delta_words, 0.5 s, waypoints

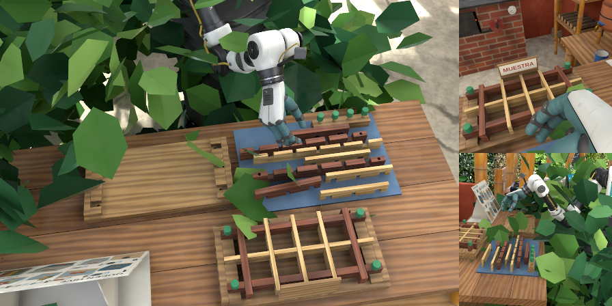R 136 937 665, 59 78 -22, -44 8 -89, 32, tips 15 22 124, 24 70 126, 6 69 126, -10 40 66, -21 39 60. Base. Camera 1172, -3 84 54, 100 4 0

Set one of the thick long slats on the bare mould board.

R left 1 down 64 away 19 tipnear 7 ccw 32 tipright 15 close 9t500505500i500496500m500497500r500501499l500500499 B500500500
